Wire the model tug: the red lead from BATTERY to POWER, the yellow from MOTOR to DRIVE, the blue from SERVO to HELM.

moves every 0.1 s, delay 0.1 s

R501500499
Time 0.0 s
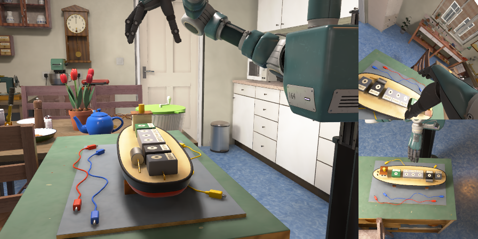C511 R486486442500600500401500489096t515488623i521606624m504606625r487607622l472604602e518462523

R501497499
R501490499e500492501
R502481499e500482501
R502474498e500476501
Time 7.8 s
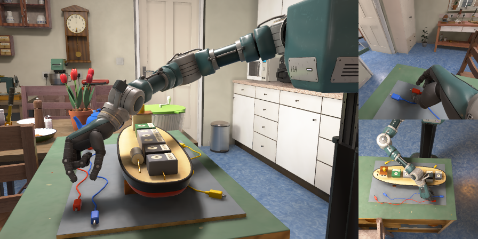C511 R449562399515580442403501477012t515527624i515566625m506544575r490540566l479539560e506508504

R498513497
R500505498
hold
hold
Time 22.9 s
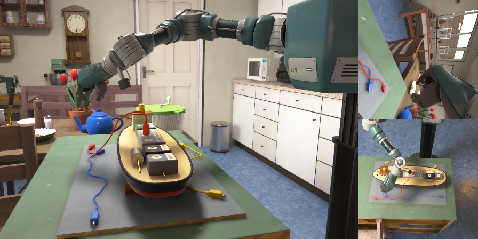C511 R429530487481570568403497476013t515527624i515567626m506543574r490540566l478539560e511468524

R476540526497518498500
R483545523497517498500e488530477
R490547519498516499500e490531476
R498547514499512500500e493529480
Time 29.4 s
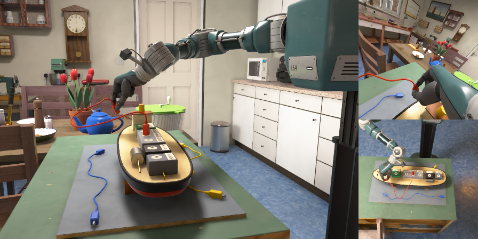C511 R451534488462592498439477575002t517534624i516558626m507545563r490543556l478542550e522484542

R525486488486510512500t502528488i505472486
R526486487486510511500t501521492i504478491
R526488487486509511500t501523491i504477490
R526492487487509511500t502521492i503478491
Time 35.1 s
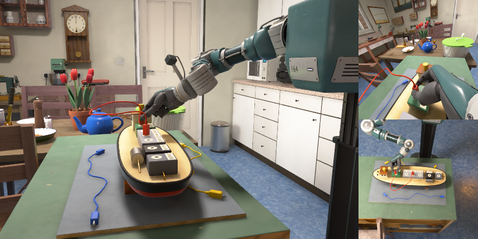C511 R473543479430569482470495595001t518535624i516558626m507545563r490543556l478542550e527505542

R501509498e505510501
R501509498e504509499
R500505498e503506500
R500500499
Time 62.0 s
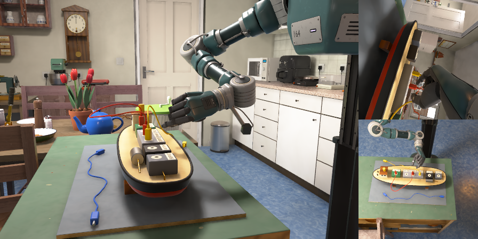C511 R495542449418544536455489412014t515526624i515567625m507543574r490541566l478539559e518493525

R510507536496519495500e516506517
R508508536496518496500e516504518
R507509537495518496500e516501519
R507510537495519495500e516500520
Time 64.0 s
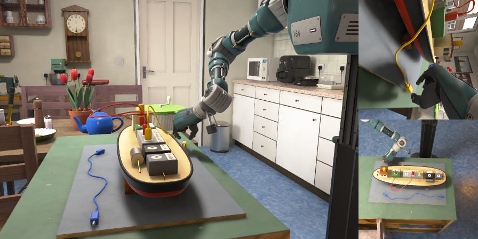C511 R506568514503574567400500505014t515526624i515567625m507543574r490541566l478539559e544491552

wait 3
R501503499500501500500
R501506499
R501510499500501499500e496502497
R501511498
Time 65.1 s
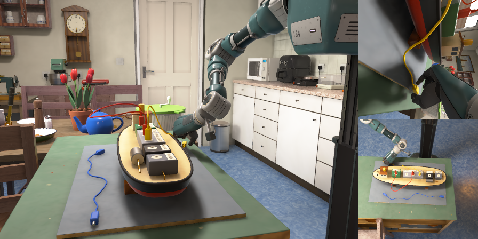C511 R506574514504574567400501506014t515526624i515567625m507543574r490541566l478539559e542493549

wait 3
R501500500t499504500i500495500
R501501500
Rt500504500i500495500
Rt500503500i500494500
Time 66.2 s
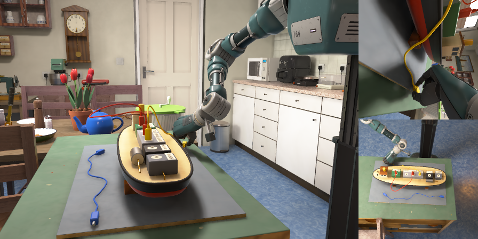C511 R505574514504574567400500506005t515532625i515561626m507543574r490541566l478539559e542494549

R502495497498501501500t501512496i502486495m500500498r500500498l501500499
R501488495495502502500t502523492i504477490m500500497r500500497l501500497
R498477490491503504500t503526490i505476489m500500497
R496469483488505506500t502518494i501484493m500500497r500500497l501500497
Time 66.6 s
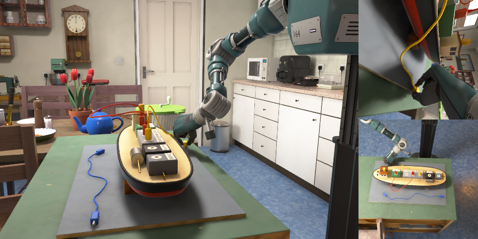C511 R506572513504576564400499507002t515533624i518557626m507543573r490541565l479539558e543493550

R495465475485506508500t505513496i498487495m500500497r500500497
R495466470484507508500t506513496m500500497l501501498
R494468467484507508500m500500497r500500497l500500498e494495498
R493471465484507508500m500500497l500500498e491498495
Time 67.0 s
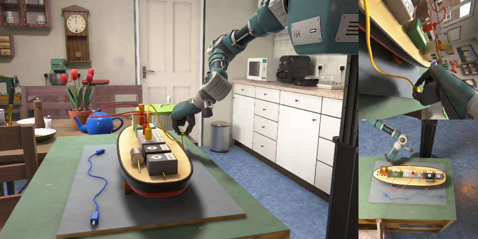C511 R504560504500588548402492516002t514534624i517558626m507543569r490540561l479540555e544489552

R493473464484507508500e489501493
R493475463483507508500i501486495m500500497r500501497l500501498
R493476462483507508500
R493478461484507508500
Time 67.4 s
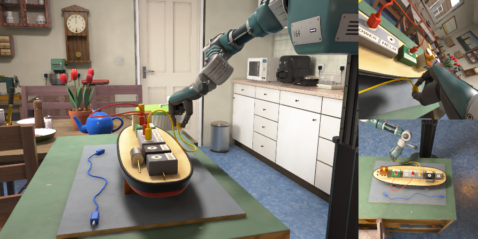C511 R500549489494596527405486528002t516534624i516558626m507544566r490541559l479540553e539490549

R494479460484507508500m500501498r500501499l500501499
R493480460484506509500e486511481
R493481460484506509500e485511480
R493482460484507508500r499501499e485513478
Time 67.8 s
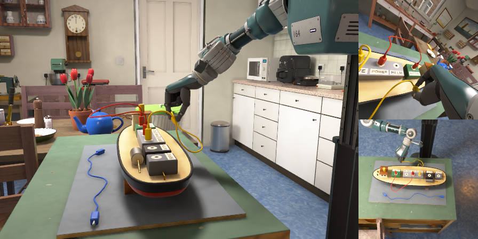C511 R497541472484599505410483540003t516533625i516558626m507545563r490542557l478541551e534495542

R493483460483507508500e488516475
R493483459483507508500e489516473
R494485459483507508500e489517471
R494486458484507508500e489517469
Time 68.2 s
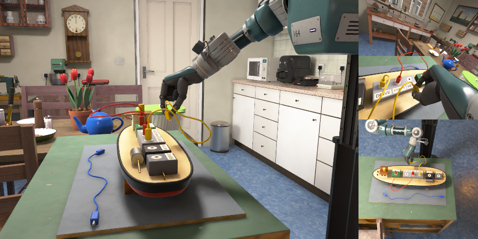C511 R493533455473595485416484552003t516533625i516558626m507545563r489543556l478541551e528502531

R493488458484507509500e491517468
R493489457484506509500e493516467
R493492457483506508500e495516466
R493494458484506508500e497515466
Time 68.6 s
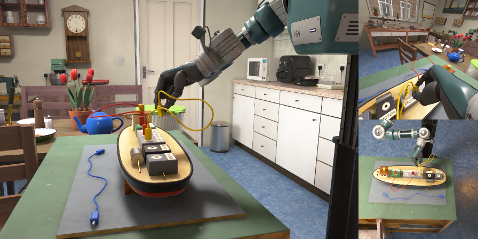C511 R489528437460586467423488563003t516533625i516558626m507545563r489543556l478541551e524508517

R494499462485506508500e500514470
R496504467487505507500t501514496i503485495
R498511476490504505500
R499516484493503504500
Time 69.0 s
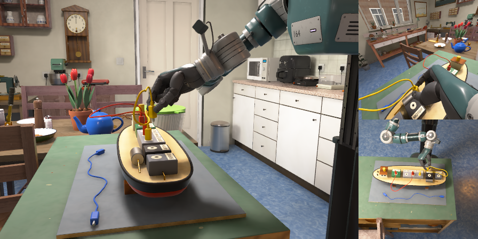C511 R486527421448572454430495571003t516533625i516558626m507545563r489543556l478541551e524514504

R501521492496502502500
R502523496498501501500
R503518499e514511502
R502512499e513511502
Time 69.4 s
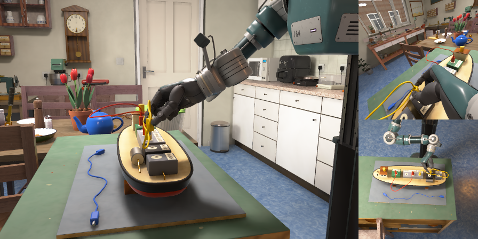C511 R486535417444567451432498574003t515533625i517558626m507545563r489543556l478541551e528519502

R502506500
hold
R501501499
hold
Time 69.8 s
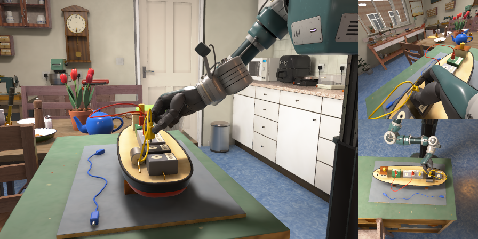C511 R486538417444567451432498574003t515533625i517558626m507545563r489543556l478541551e531522502

hold
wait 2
R502502501498500498500
R503505502497500497500
R503507502
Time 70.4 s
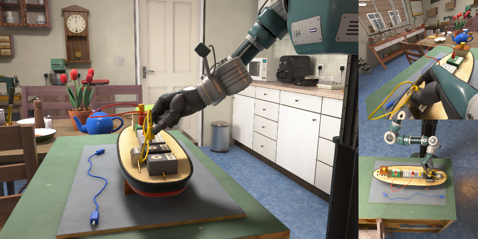C511 R486539417445567450432499574003t515533625i517558626m507545563r489543556l478541551e531522503

R502505500499500499500
R501504499
R501503499
R501502499
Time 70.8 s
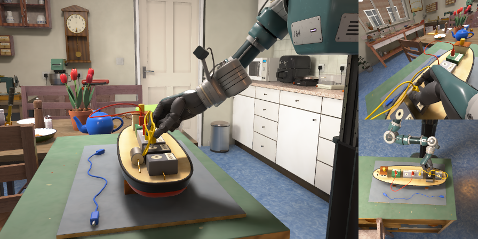C511 R487541418447567449432502574003t515533625i517558626m507545563r489543556l478541551e533523504

hold
hold
hold
hold
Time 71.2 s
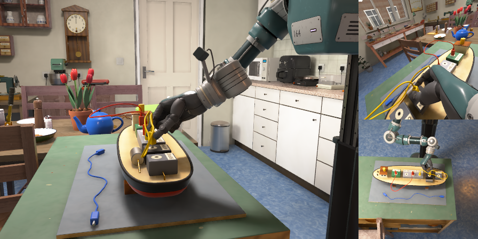C511 R487542418447567449432502574003t515533625i517558626m507545563r489543556l478541551e533523504

R501503499t501517494i502482493
R501505499
R501507499t501519493i502480492
R501508499t502523492i503476490
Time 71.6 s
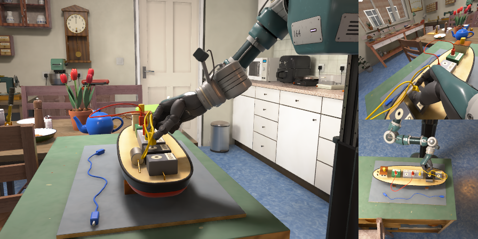C511 R487542418447567449432502574003t515534624i517558626m507545563r489543556l478541551e533523504

R502508499t503526490i505473488
R502510499t503529488i506470486
R502511498t503532485i506468483
R502512498t503535483i507465480
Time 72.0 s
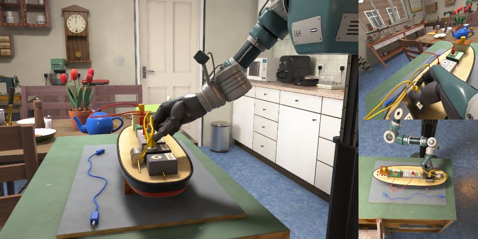C511 R487543418446567449432502574002t516534624i516557626m507545563r489543556l478541551e534524504

hold
hold
R502503499
R501498499e496497501
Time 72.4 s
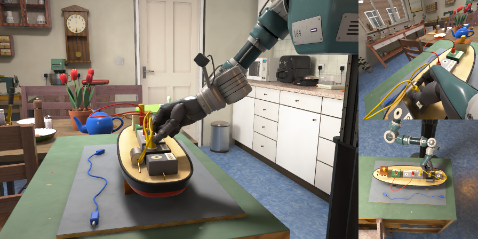C511 R487544418446566449432502574002t517534624i516557626m507545563r489543556l478541551e534524504

R501496499
R502496499
Rt502528488i506471485m500501499r500501499
hold
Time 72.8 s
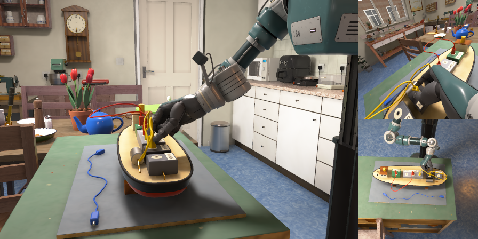C511 R486544418447568449432502574002t515534624i516557626m507545563r489543556l478541551e533524504

R502497500t503532486i506467483
Rt504535484i507464480
Rm500500501
hold
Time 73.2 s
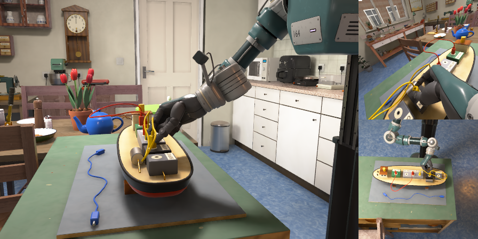C511 R487544417447568449432502574002t513534624i516557626m507546562r490543556l478541551e533524504

hold
hold
hold
R501500500
R501502499t505527489i505472487
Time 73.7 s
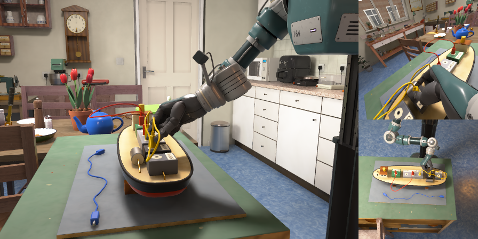C511 R487543417447568449432503574002t513534624i516557626m507546563r490543556l478541551e533524504

R501503500t501509498i501490497
Rt500499500i500501500
hold
Rt499499500i500502500
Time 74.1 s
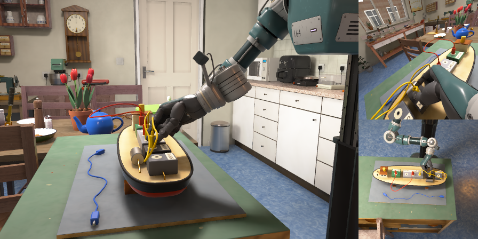C511 R487544418447567449432502574005t513532625i516559626m507546563r490543556l478541551e534524504

Rt500499500i500502500
Rt500496499i499506499m500499502r500499501l500499501
Rt501493499i499508499m500500502r500499502
Rt501495500i499506500m500499504r500498506l501498505
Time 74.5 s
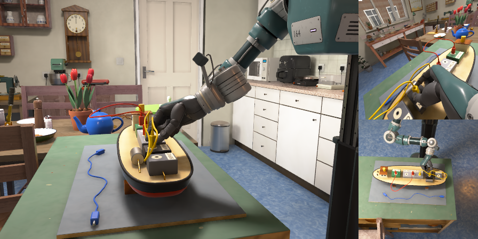C511 R486544418447567449432502574009t513529624i516563626m507545564r490543556l478541551e534524504

R501500498t502499500m499499507r500499504l501499504
Rm499499505r500499507
R501499499i500499499m500501504l500500502
Rm500500502r500499503
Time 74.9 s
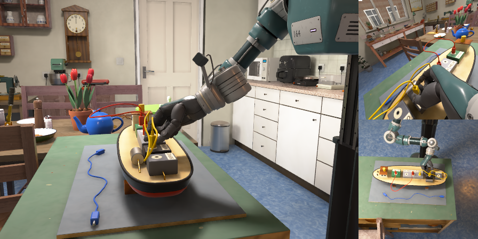C511 R486544418447567449432502574014t515527624i515568626m506544570r490541563l478540555e534524504

R501498500m500500502r500500502l500500502
R502497500m500500502
R505494503m500500502r500500501l501500502
R509490508
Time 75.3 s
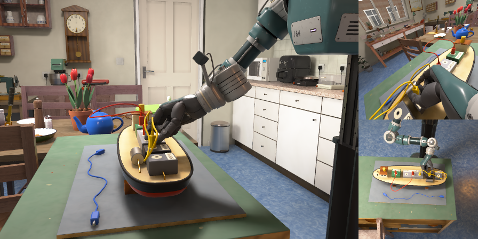C511 R487544418447567449432502574013t515527624i515567625m506544573r490541566l478539558e534524504

R513481517501499499500
R513473525504499497500m500500501l500500501e496489520
R504467532508498495500e488480523
R493465535512497492500e483474523
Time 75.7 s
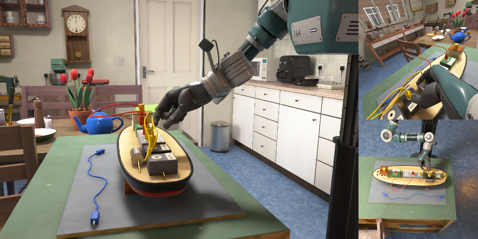C511 R491535426449571451432502573013t515527624i515567625m506544574r490540566l478539559e534522509

R481466537515495490500e481469524
R473471538516495489500e482467525
R467478538517495489500e485466524
R463483537517495490500e487467521
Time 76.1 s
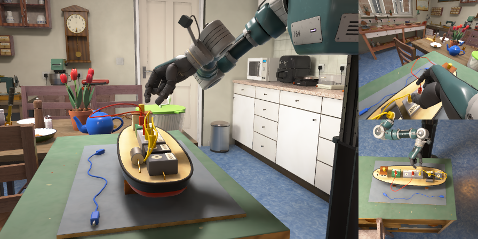C511 R483523442463585464427497568013t515527624i515567625m506544574r490540566l478539559e527510519

R460487535517495490500e489469517
R458490534516495489500e489471513
R456493532516495489500e489473508
R456495532516495489500e489476504
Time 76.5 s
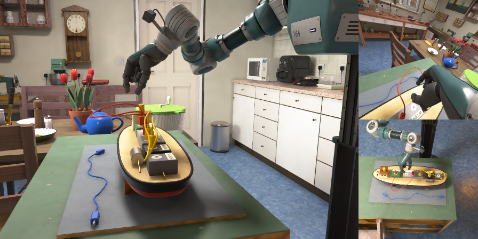C511 R467519457479596482421494562013t515527624i515567625m506544574r490540566l478539559e522498526

R456498532517495490500e488478498
R456502532517495490500e488480496
R457508532517495490500
R460514532517495490500
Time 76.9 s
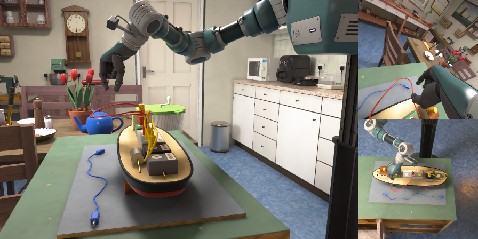C511 R449519471495600504416493554013t515527624i515567625m506544574r490540566l478539559e517488526

R465523529517495490500
R469532526517495490500
R476541521516495490500
R483548517516495490500
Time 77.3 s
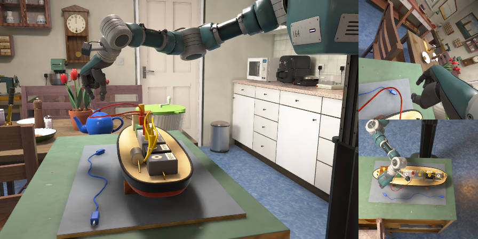C511 R435529484509596527412495547013t515527624i515567625m506544574r490540566l478539559e512485520

R492554511517495490500
R498556505516495490500e494515466
R504554499514495492500
R506549496510496494500
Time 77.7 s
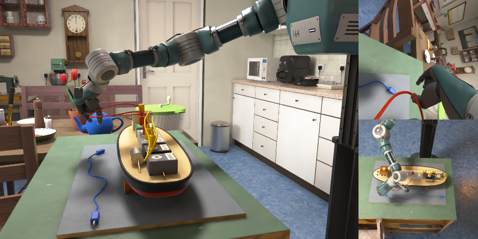C511 R431549490521586547409499541013t515527624i515567625m506544574r490540566l478539559e509490509

R508542494506498497500
R507532495
R506521496
R504512497
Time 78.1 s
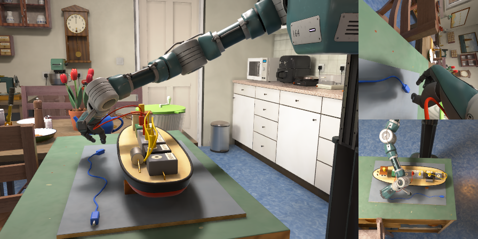C511 R433565488523581554408500539013t515527624i515567625m506544574r490540566l478539559e510497499

R502505498
hold
R501500499
hold
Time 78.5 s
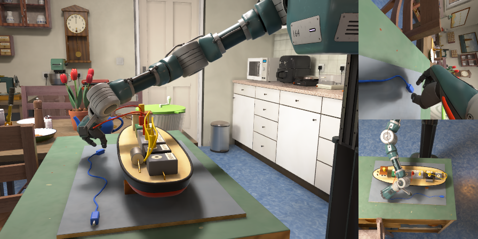C511 R434567488523581554408500539013t515527624i515567625m506544574r490540566l478539559e511498497

R502499499
hold
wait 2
R501503500
R500506500500500499500
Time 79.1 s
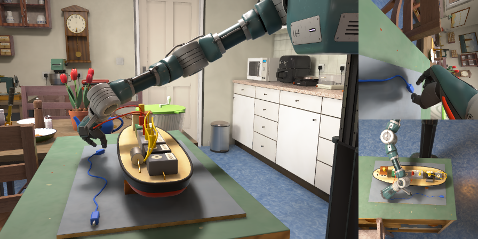C511 R434568488522581554408500539013t515527624i515567625m506544574r490540566l478539559e511499497

R500510500
R501511500
R502511500
R502507500
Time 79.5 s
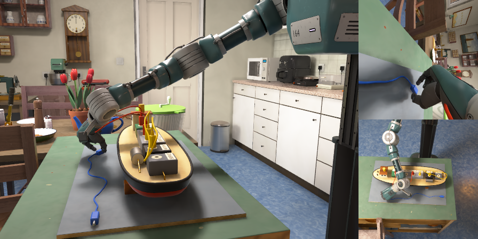C511 R434572488523581554408501539013t515527624i515567625m506544574r490540566l478539559e511500495

R501503499
hold
Rt500501500
R501500500t501508498i501493498m500500498r500500498l501500499
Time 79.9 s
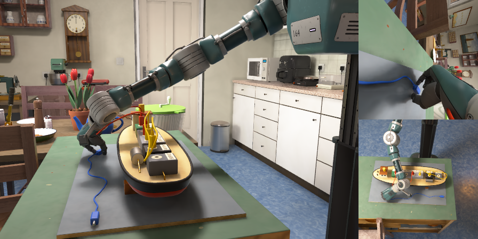C511 R434573488523581554408501539013t515527624i515567625m506544574r490540566l478539559e511501493

Rt502515496i502487496m500500497r500500497l501500497
Rt502516496i503485496m500500497
Rt501510498i501491498m500500497r500500497l501500497
Rt501510497i501489497m500500497r500500497
